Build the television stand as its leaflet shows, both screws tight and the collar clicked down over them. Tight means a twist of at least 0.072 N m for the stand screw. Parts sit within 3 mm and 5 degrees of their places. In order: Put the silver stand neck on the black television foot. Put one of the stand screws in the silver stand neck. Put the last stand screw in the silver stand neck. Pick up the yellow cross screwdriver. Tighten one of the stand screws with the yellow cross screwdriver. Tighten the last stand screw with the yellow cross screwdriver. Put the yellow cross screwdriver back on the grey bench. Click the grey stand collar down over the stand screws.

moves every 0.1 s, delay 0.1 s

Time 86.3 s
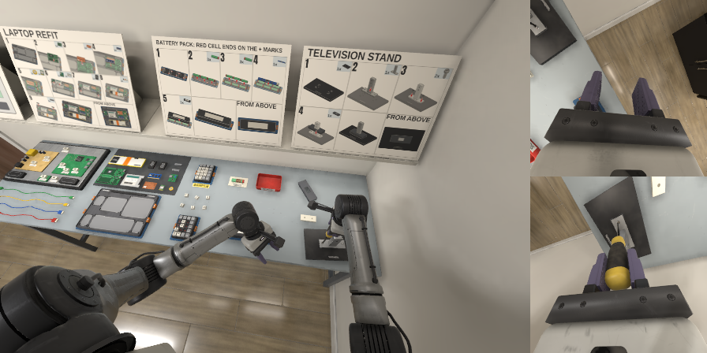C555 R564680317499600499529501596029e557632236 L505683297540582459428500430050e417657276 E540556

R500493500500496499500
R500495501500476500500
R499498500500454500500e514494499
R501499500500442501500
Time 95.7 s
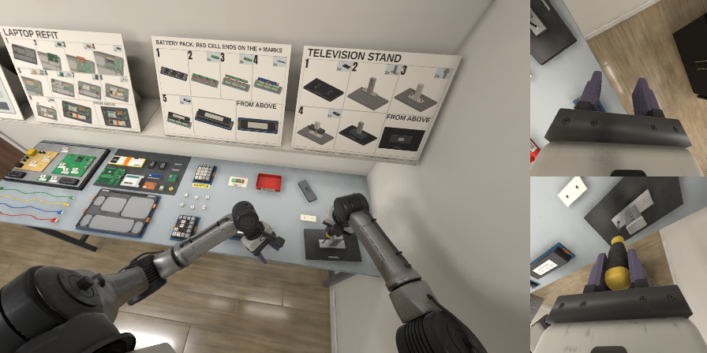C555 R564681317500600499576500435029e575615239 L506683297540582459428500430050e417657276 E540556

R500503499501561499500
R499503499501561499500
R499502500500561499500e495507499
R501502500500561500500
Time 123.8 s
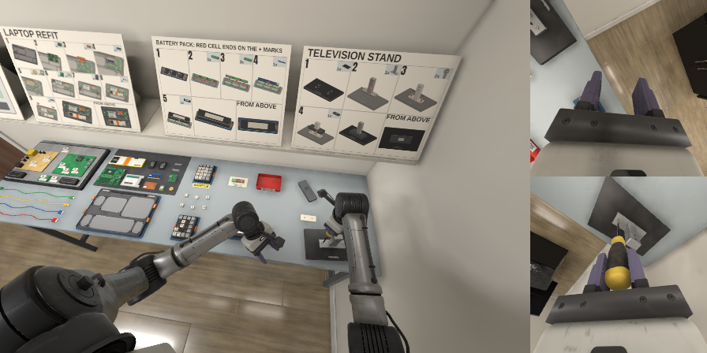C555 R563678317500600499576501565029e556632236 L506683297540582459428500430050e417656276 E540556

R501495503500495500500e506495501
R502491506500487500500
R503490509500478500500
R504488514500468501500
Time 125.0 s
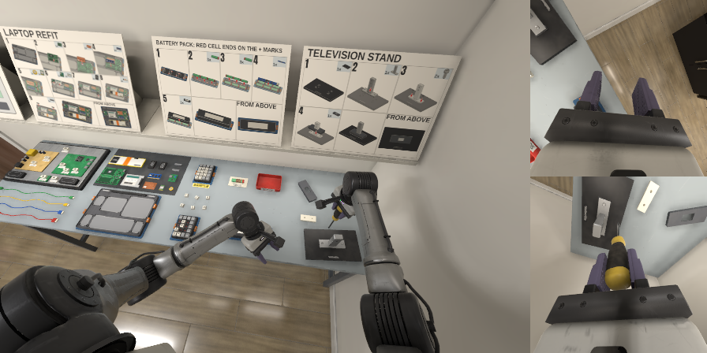C555 R570668330500600499444500583029e560612250 L506683297540582459428500430050e417656276 E540556

R507495508500453500500
R507496507500453500500
R508496504500452500500
R507497502500452500500
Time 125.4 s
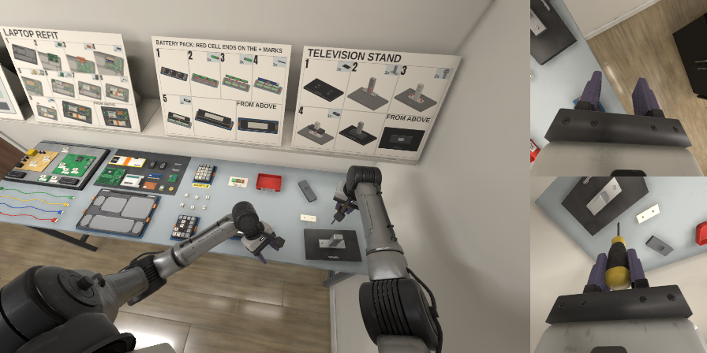C555 R573667333500600499405500530029e558605254 L506683297540582459428500430050e417656276 E540556

R508497502500453500500
R507499500500453500500
R507499499500453500500
R508500496500453500500
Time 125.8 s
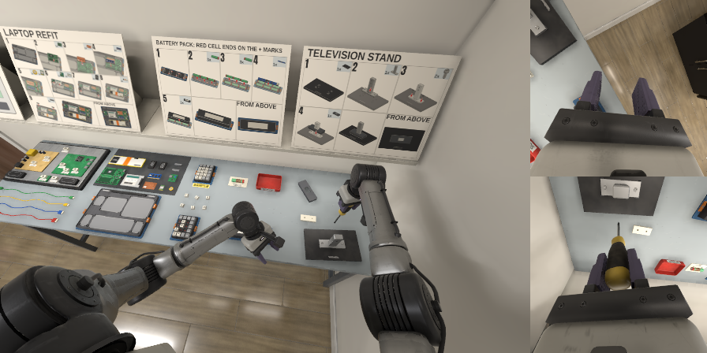C555 R576666333500600499407500464029e559603255 L505683297540582459428500430050e417656276 E540556

R508500496500453500500
R507501494500453500500
R506502493500453500500e516505492
R508503491500453501500
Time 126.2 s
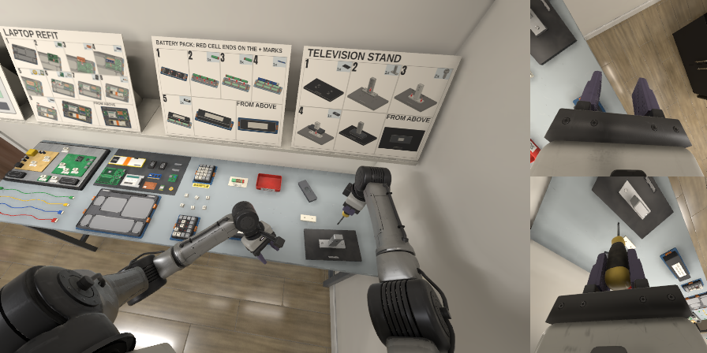C555 R578666331501600500441500419029e562604253 L505683297540582459428500430050e417656276 E540556

R509502490500453501500
R506503488500453500500
R506504487500452500500
R505506486499453500500
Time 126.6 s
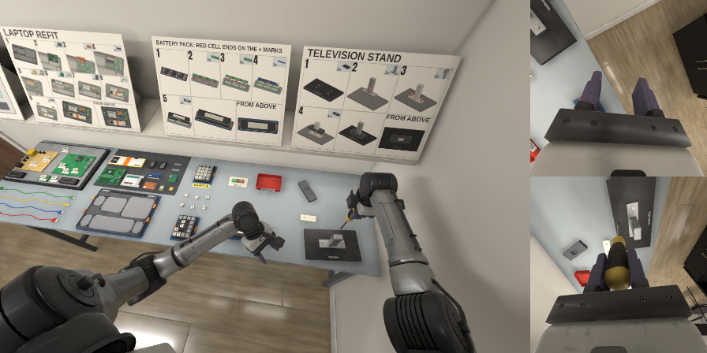C555 R581668326500600500513500401029e571608246 L505683297540582459428500430050e417656276 E540556

R505505484500453500500
R505507483500455500500
R506509482500458501500
R505510486500465501500
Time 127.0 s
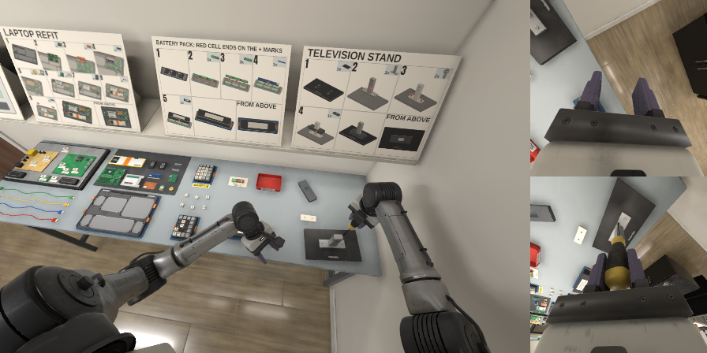C555 R583671319500600500570500428029e578612239 L506683297540582459428500430050e417656276 E540556

R503510490500473500500
R501509493500483500500
R500506497500492500500
R500503499
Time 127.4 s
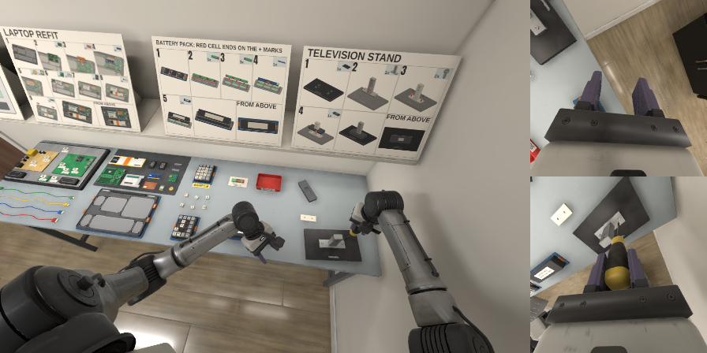C555 R584675316500600500587500450029e581614236 L505683297540582459428500430050e417656276 E540556

hold
R500500500500500500500
hold
R501500500
R501504500
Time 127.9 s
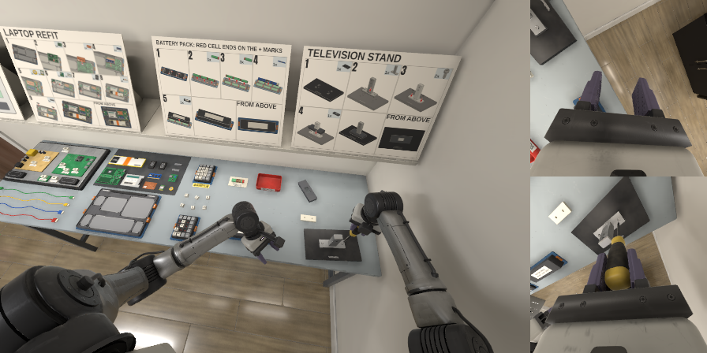C555 R584675316500600500587500450029e580614236 L506683297540582459428500430050e417656276 E540556

R502508500
R501509500
R502507500
R501504500
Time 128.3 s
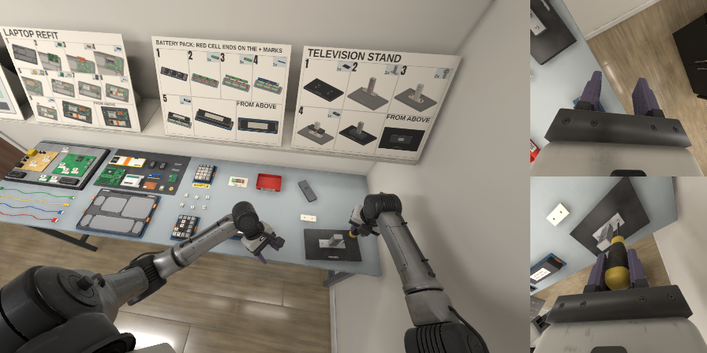C555 R585678316500600500587500450029e579615236 L505683297540582459428500430050e417656276 E540556

hold
hold
hold
R500502500
R500505499
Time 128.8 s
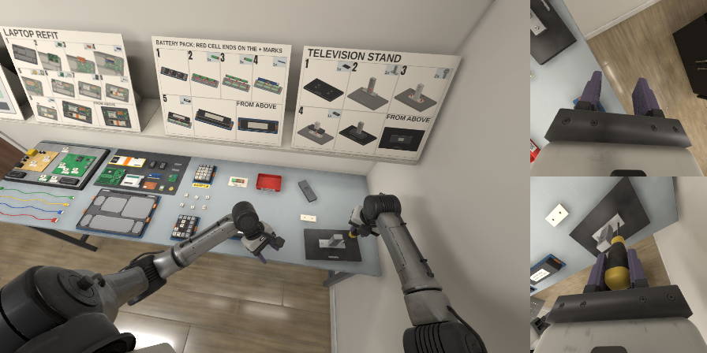C555 R585679316500600500587500450029e579615236 L506683297540582459428500430050e417656276 E540556

R500507499
R500506500500503500500
R501504500500522500500
R500502500500542499500e498502501
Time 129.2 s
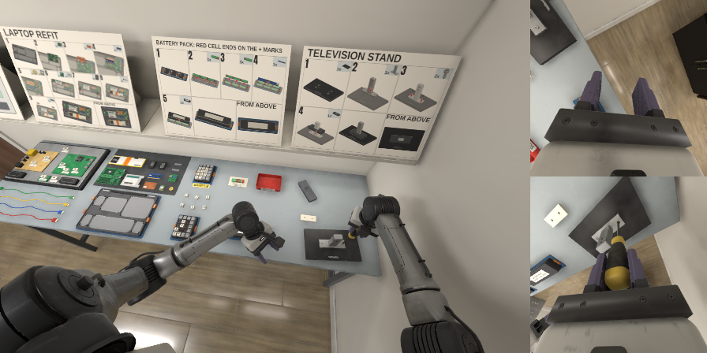C555 R585681316499600500585500447029e578616237 L506683297540582459428500430050e417656276 E540556

R500502500500553499500
R500502500500555499500
R500502500500556499500
R500502500500556499500
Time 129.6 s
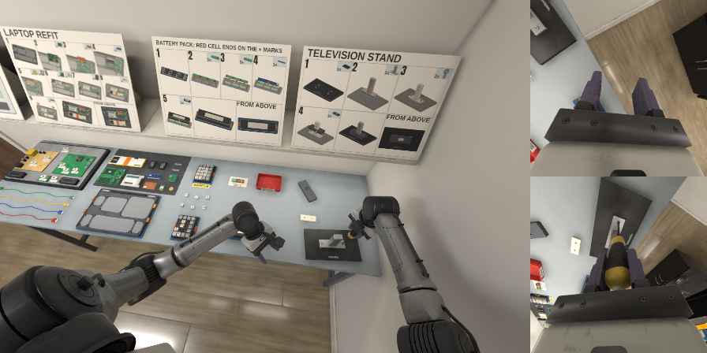C555 R585681316500600499528499404029e576617237 L506684297540582459428500430050e417656276 E540556

R500502500500556499500
R500502499501556499500
R500502499501556499500
R500502499501557499500
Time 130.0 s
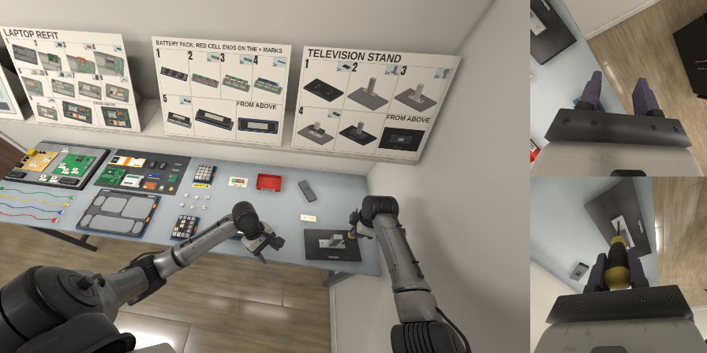C555 R584681316500600499451500413029e574620236 L506684297540582459428500430050e417656276 E540556

R501502501500556500500
R501502501500556500500e495503501
R500502501500556499500
R500502499501556499500
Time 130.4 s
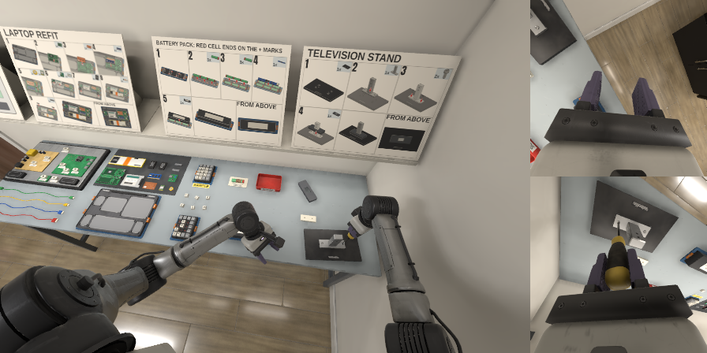C555 R585681316499600499404499473029e572621237 L506684297540582459428500430050e417657276 E540556

R501502499501556499500
R501502500501556499500
R501502501500556499500
R501502501500556499500
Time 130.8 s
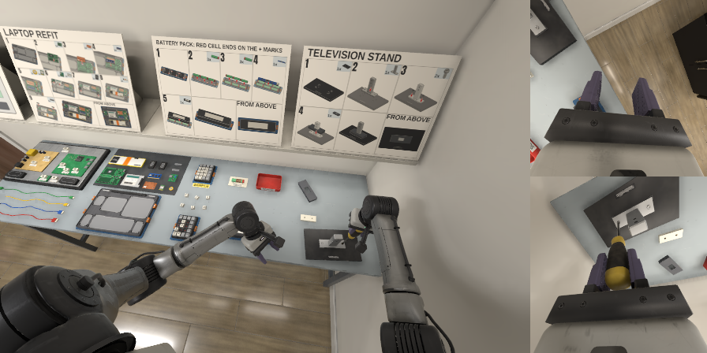C556 R584681316500600499413500548029e569623237 L506683297540582459428500430050e417656276 E540556

R501502500501556499500
R501502499501556499500
R501502499501556499500e495505499
R501501499501556499500
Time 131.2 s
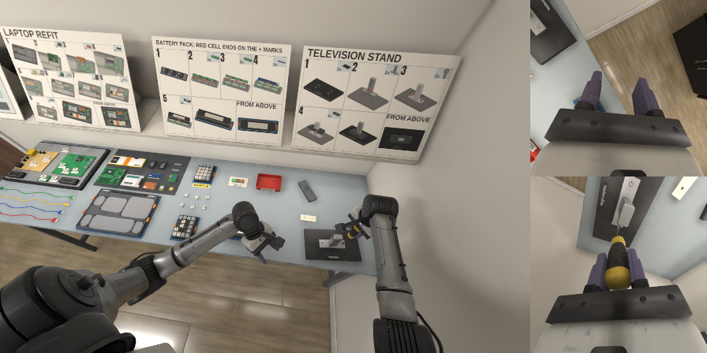C555 R585681316500600499473501596029e565625238 L505683297540582459428500430050e417656276 E540556

R501501500500556499500
R501501500500553499500
R501501500500534499500
R501501499501514499500
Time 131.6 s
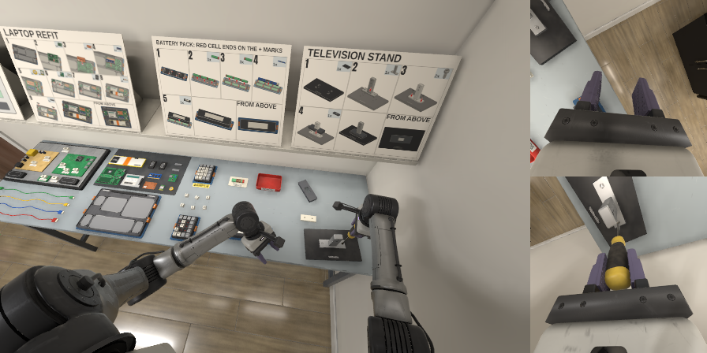C556 R585681316500600499545501589029e562627238 L505683297540582459428500430050e417656276 E540556

hold
hold
R501499500
R501496500
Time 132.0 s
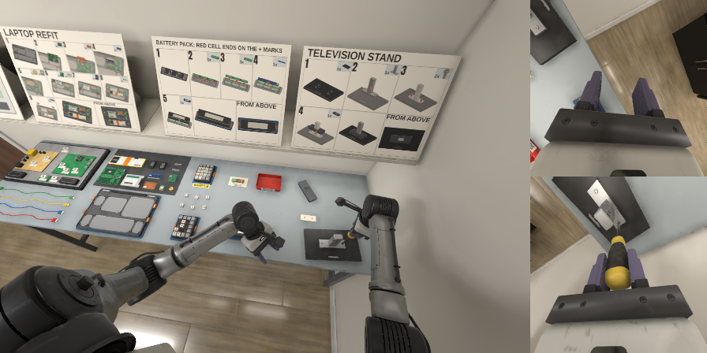C555 R585681316500600500550500587029e562627238 L506683297540582459428500430050e417656276 E540556

R501494500
R500493500500496499500
R500495502499476500500
R499498501499454500500
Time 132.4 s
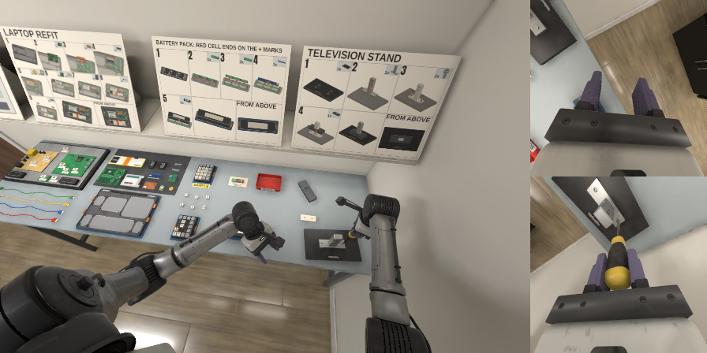C555 R585679316501600500545500589029e563627237 L506683297540582459428500430050e417656276 E540556

R501499500500442501500
R500500499500441501500
R500499499500441500500
R499499501500440500500e512493499
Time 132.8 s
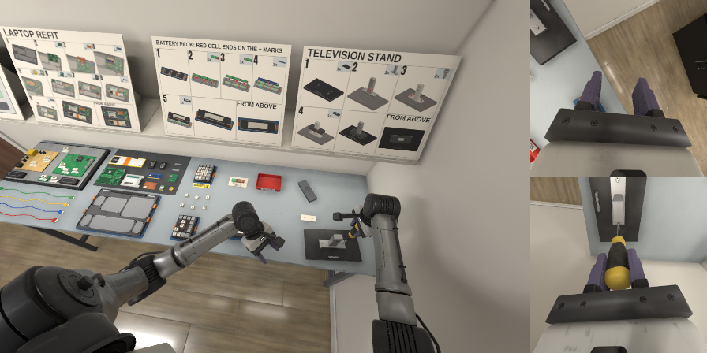C555 R585679316500600500468500595029e567625237 L506683297540582459428500430050e417656276 E540556

R500500499500439500500
R500500500499439500500
R501500501499440501500
R500499500500440501500
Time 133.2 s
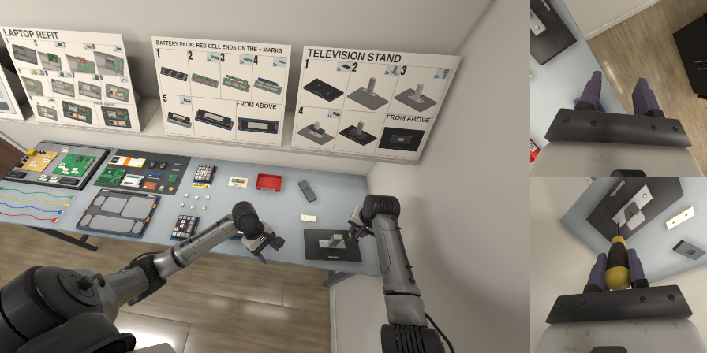C555 R584679316501600500407501537029e571622236 L506684297540582459428500430050e417657276 E540556

R500499499500440500500
R500500499500439500500
R500500500500439500500
R500499500500439500500
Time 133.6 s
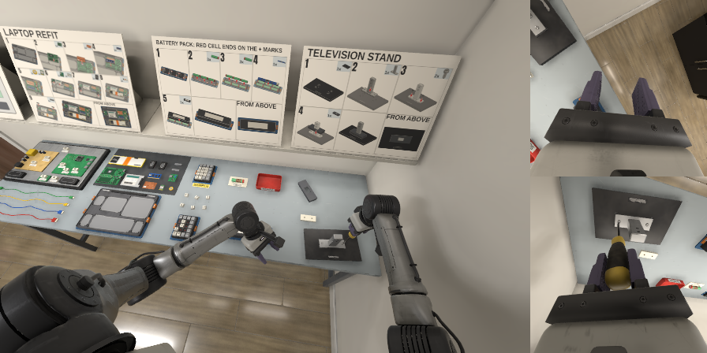C556 R585679316500600500411500454029e574620236 L505683297540582459428500430050e417656276 E540556

R500499499500440500500
R500500501499440500500
R501500500500440500500
R500499500500440500500
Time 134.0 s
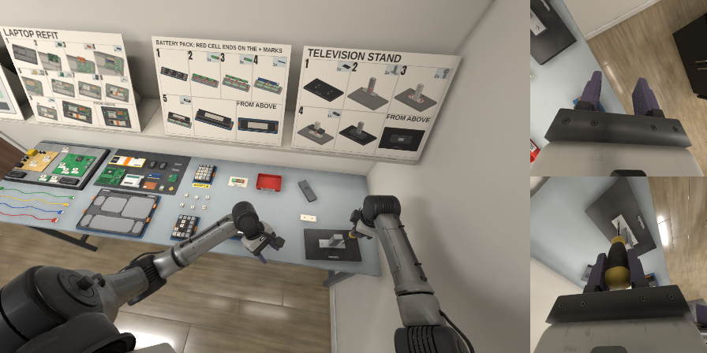C556 R584679316501600499476500403029e577618236 L506684297540582459428500430050e417656276 E540556

R501500499500440500500e509491501
R501500501500439501500
R500499502499439500500
R500500500500444500500
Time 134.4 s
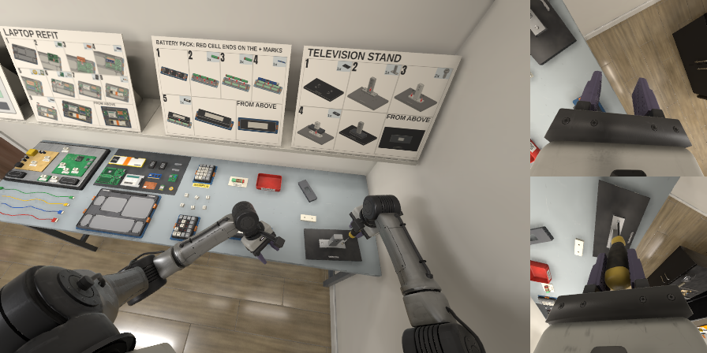C556 R585679316500600500558500418029e579615237 L506683297540582459428500430050e417656276 E540556

R500500500500463500500
hold
hold
R499499500500500500500
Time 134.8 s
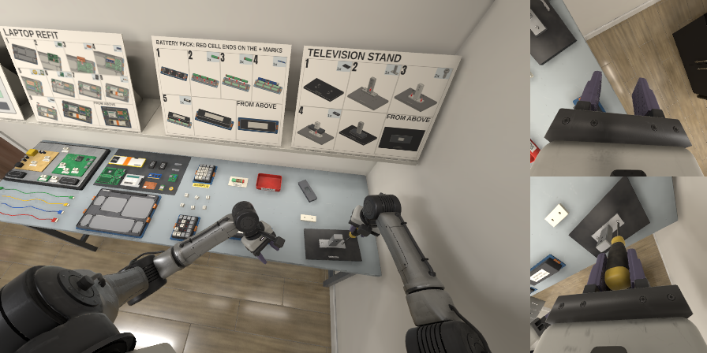C556 R585679316500600500587500450029e580614237 L506683297540582459428500430050e417656276 E540556

hold
hold
R501504500
R500507500
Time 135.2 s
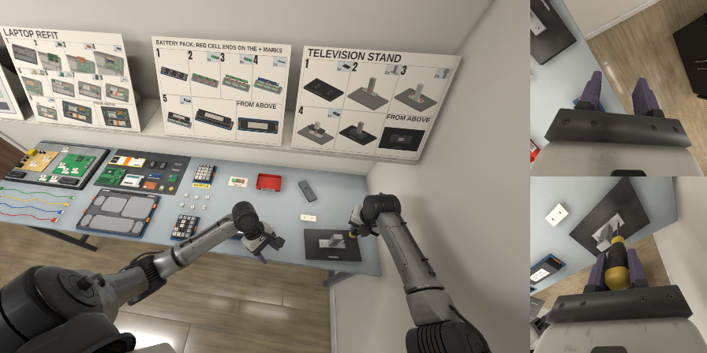C555 R585678316500600500587500450029e579614237 L506683297540582459428500430050e417656276 E540556

R500508500
R500506501500503500500
R501504500500524500500
R500503500500546499500
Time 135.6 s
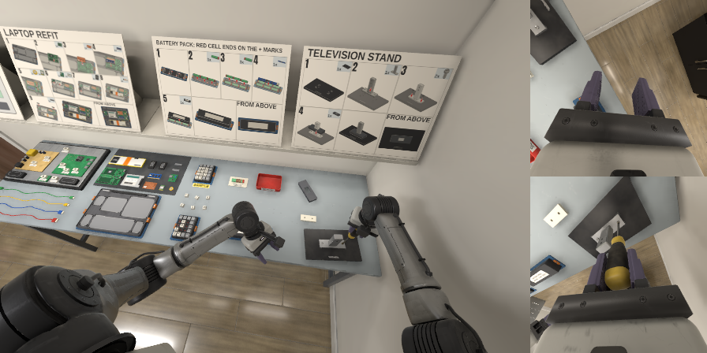C555 R585681316499600499585500447029e578615237 L506683297540582459428500430050e417656276 E540556

R500503499500558499500
R500503500500560499500
R500503498501561499500
R500503498501562499500
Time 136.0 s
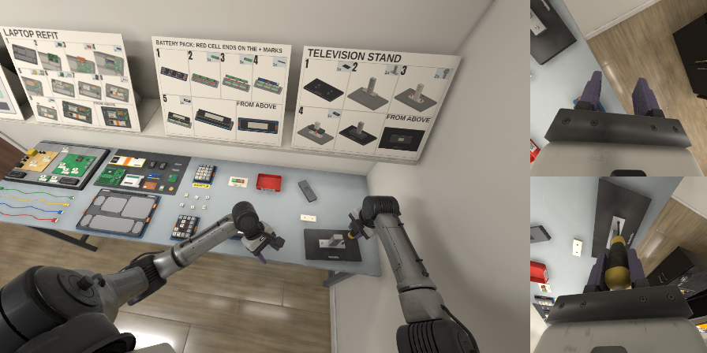C555 R585681316500600499521499402029e576617237 L506683297540582459428500430050e417656276 E540556

R500503499501561499500
R500503501500561499500e495504501
R500503501500561499500
R500503499501561499500
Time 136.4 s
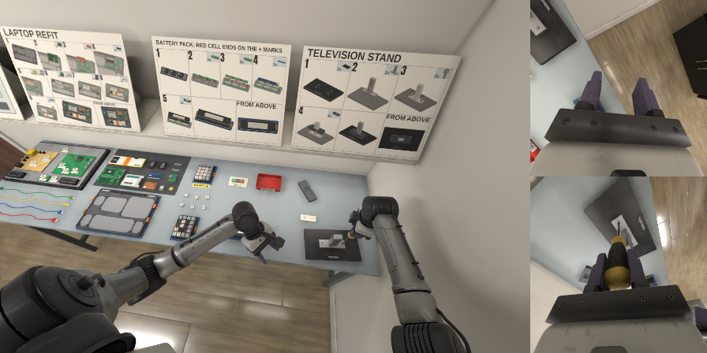C555 R584681316500600499440499420029e574619237 L506683297540582459428500430050e417657276 E540556

R500503499501561499500
R500503500501561499500
R502503501500561500500
R502503499501561500500
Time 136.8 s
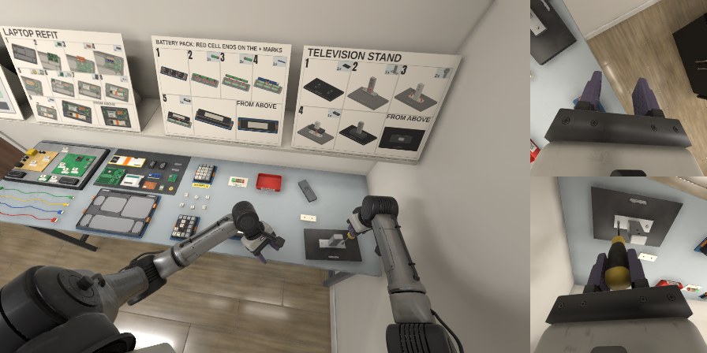C555 R584681316500600499400500493029e571621237 L506683297540582459428500430050e417656276 E540556

R501503499501562499500
R499503499501562498500
R501503501500561499500e493502502
R501503501500561499500
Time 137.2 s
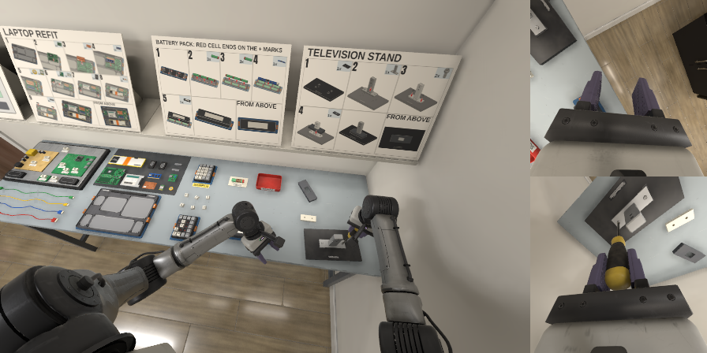C556 R584681316500600499430501571029e568624237 L505683297540582459428500430050e417656276 E540556

R501503499501561499500
R501503499501561499500
R501503499501562499500
R501502500500558499500
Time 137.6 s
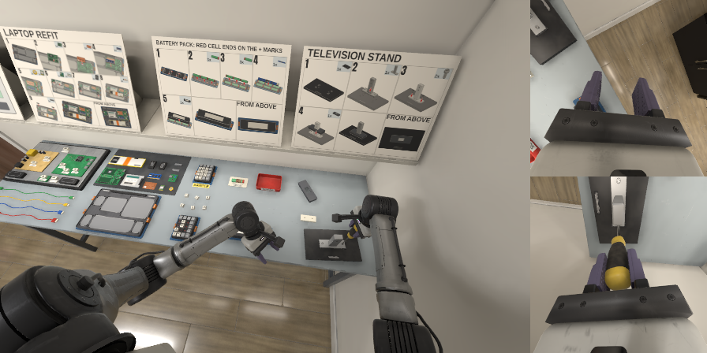C555 R585681316499600499508501600029e565625238 L505683297540582459428500430050e417656276 E540556

R501500500500538499500
R502497500
R501495500
R501493500500496499500
